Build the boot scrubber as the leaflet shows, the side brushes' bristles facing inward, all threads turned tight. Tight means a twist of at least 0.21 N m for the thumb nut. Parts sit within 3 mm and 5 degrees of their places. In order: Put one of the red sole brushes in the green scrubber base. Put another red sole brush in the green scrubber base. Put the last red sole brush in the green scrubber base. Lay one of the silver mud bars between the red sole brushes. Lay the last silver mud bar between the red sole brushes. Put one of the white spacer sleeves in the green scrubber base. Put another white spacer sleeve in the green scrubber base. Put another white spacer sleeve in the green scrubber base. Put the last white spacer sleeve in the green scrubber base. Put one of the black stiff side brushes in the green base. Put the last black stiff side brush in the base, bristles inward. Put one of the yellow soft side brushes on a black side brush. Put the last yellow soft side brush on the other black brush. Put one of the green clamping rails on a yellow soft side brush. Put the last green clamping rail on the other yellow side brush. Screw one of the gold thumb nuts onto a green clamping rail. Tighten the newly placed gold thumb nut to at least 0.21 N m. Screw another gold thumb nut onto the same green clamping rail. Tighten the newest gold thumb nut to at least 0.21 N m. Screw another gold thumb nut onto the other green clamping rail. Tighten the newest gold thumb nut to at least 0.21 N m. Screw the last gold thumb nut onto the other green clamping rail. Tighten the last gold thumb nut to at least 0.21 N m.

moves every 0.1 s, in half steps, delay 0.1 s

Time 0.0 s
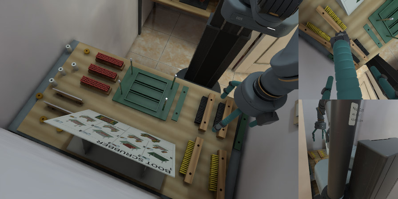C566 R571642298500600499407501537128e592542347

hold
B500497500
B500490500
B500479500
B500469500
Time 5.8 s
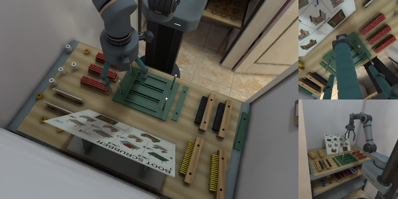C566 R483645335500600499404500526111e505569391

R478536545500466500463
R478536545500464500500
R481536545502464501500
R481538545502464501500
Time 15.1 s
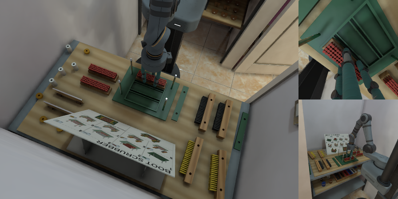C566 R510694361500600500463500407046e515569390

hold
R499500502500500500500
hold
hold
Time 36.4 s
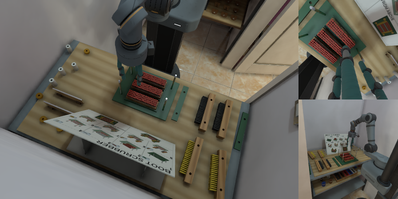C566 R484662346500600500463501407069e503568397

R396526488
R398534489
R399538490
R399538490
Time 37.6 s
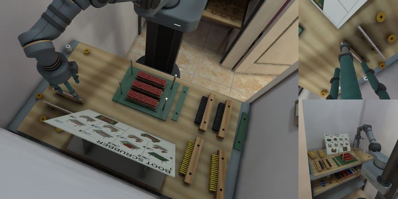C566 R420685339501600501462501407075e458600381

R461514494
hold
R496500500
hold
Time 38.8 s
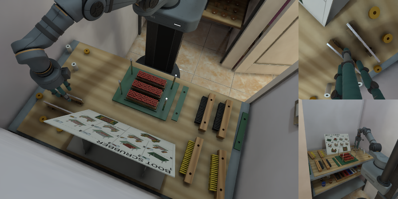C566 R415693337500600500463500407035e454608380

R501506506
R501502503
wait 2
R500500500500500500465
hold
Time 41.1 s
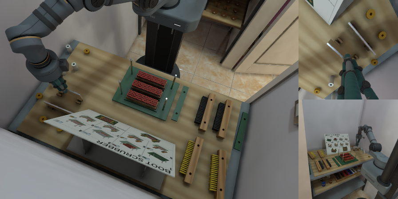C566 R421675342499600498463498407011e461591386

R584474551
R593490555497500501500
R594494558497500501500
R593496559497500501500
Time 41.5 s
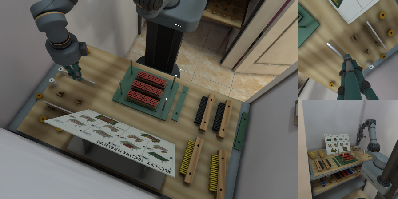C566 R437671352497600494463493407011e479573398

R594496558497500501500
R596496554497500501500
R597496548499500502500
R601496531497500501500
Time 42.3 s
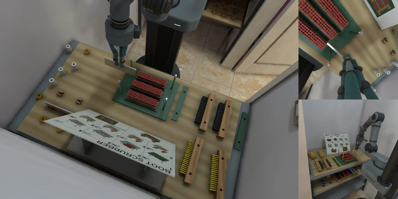C566 R481669364491599485464483408011e514563415

R579498432493500503500
R573514430493500503500
R567534436491500503500
R548556455
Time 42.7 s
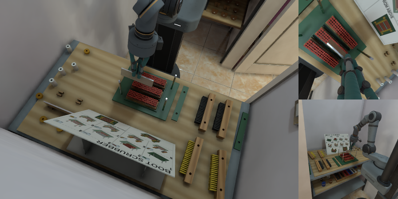C566 R498671350489598481464478409012e522564406

R527570477
R511562490
R501542498
R499520502
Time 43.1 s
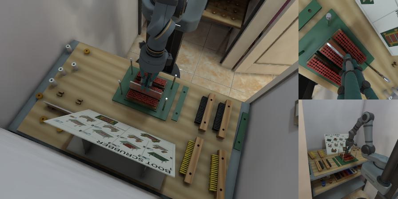C566 R504685344488597479464476410011e522567395

hold
hold
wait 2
R499502502
R499506502499498502500
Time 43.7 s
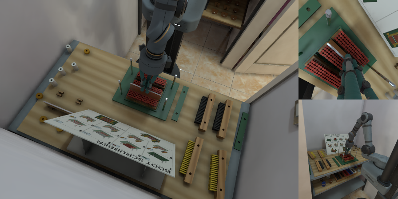C566 R503686345488597479464476410011e522568394

R499508502
R500506500500500500500
R503502499
R504500500
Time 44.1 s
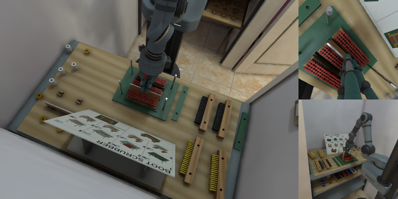C566 R503687345488597478465475410011e522568393

R507500500
R506502499503500499500
R499502494512500496500
R496502488523500491500
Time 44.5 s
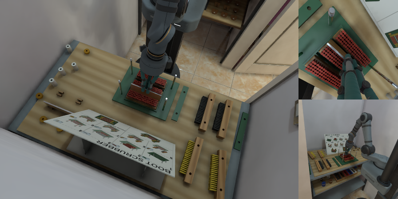C566 R504688344489598483464480409011e521569391

R494506487526502486500
R493506488523502486500
R494506494512500489500
R497506498
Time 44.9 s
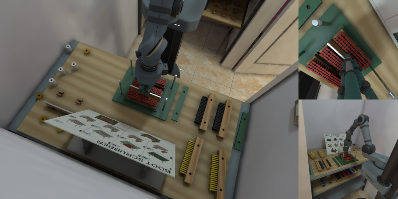C566 R503689342499600500463500407011e514574382

R497504501499500497500
hold
hold
hold
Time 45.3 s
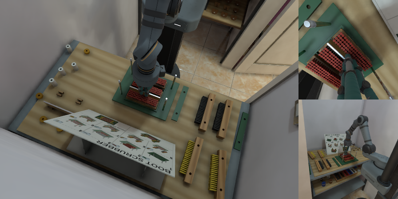C566 R503690342500600500463500407011e513574382

R500500500500500500510
R500500500500500500507
hold
hold
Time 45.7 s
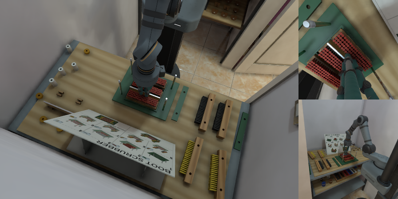C566 R503690342500600500463500407019e513574382

hold
hold
R500486500
R495472497499500502540
R471462482497500501540
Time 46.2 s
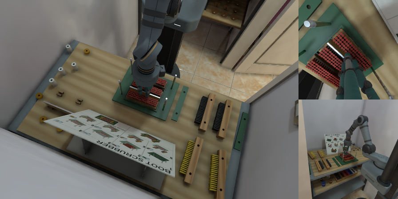C566 R502687342500600499463499407020e513573384

R446460465494500501540
R423466453493500503540
R410474447493500503540
R404480450493500503500
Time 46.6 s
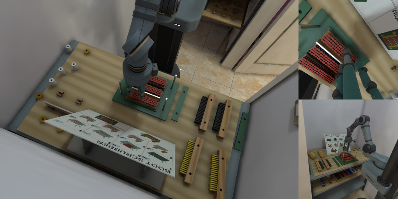C566 R490679334498600496463495407047e505574383

R398482459493500503500
R394484472493500503500
R394486484493500503500
R393488493493500503500
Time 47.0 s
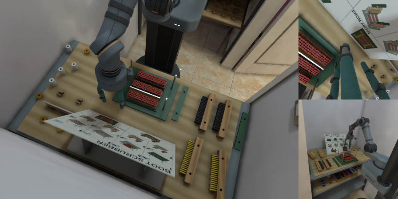C566 R467675326497600492463491407074e491579381

R390490498493500503500
R390490501
R390490501496500502500
R391490499495500504500
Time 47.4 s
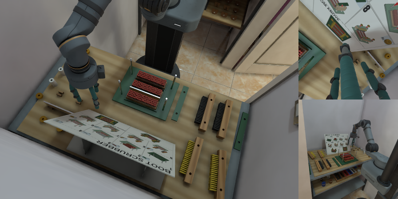C566 R443673326496599488463488408074e476586381

R391492496493500503500
R393506496
R397526494496502502500
R420552487
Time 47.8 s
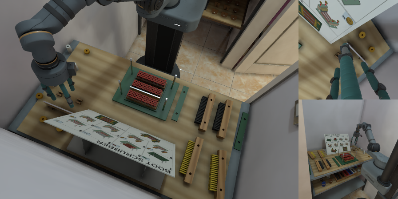C566 R419673325495599486464485408074e459600380

R448568485496500502500
R474558485
R489536488
R498516492
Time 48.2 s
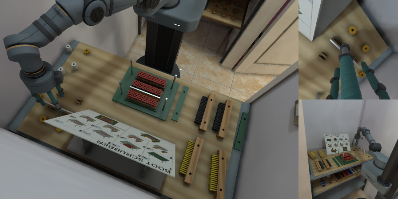C566 R409686323494599485464484408074e453613378

hold
hold
R500500500
hold
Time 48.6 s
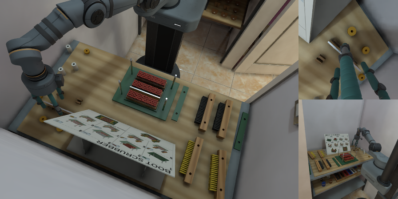C566 R409687323494599484464483408074e453613378

hold
R500504500500500500461
R500510500
R501516498
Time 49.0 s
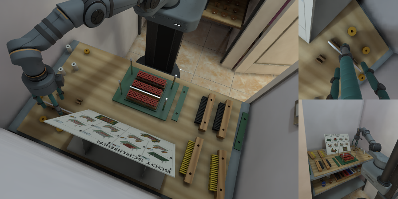C566 R409688323493599484464483408067e453613378

R501518498
R499518497
R498516499
R500512500
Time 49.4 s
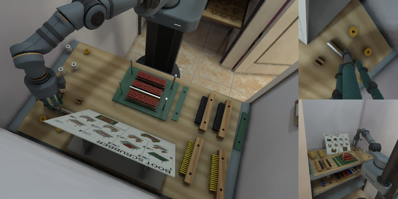C566 R409692322494599484464483408035e453615377

R501508503
R501502503
hold
hold
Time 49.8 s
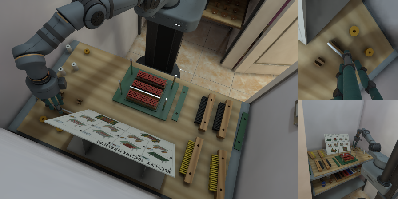C566 R409693323494599484463483409035e453614377

R500500500500500500465
hold
hold
hold
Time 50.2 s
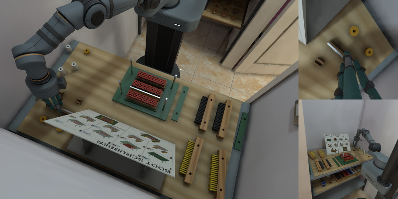C566 R409693323493599484463483409016e453614377

hold
hold
R501500498
hold
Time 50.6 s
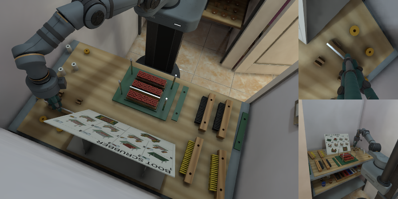C566 R409693323494599484463483408012e453614377

hold
hold
R500486496
R499470497
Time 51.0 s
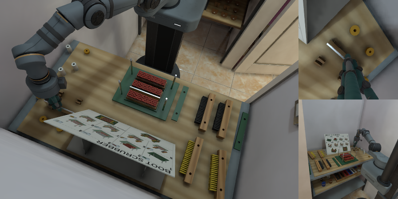C566 R410691323494599485463484408012e454613377

R499448497
R502432501
R513414509
R527404513500500500500
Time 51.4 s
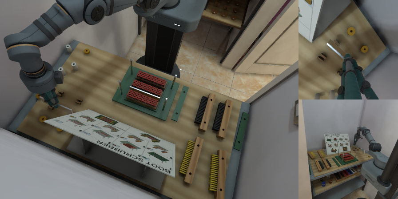C566 R410678323493598484464482409011e455607379

R546406517
R563418524500500500500e562406526
R579434529499500502500
R593452533
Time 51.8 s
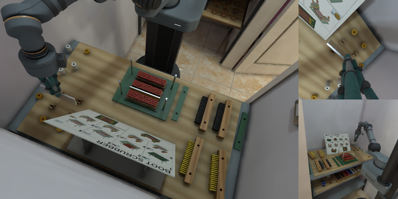C566 R426659329492598482464480409011e468587386

R599470535
R600484536500500500500
R602492537
R603494535500500500500
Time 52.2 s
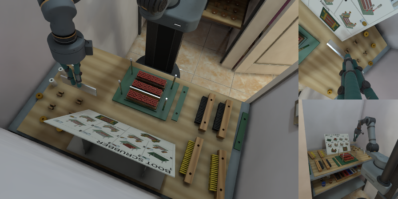C566 R445655336491598481464479409011e487572396

R602496534
R602496534502500501500
R602496534
R603496535500500500500
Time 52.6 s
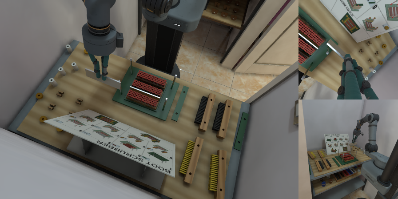C566 R470655344489597480464477409011e504565406

R602496534500500500500
R600500533500500500500
R598510532
R592522531500500500500
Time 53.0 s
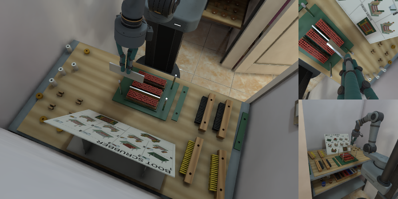C566 R490655351489597479464476410011e519563417

R583540527
R572556525500500500500
R555570518
R539578513500498500500
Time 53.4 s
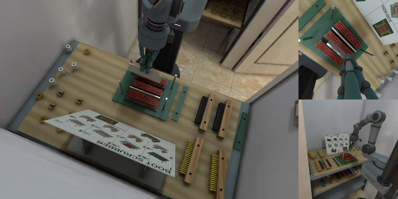C566 R506670357488597478464475410011e527562419

R523576508e513504447
R514570504e517508437
R508556503e514512445
R503540502e509512460
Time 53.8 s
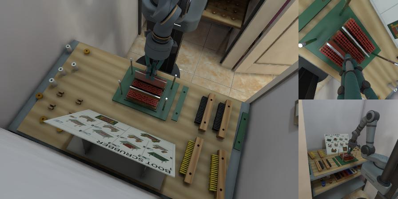C566 R509683358488597478465475410011e529564406

R499524502e503510476
hold
hold
hold
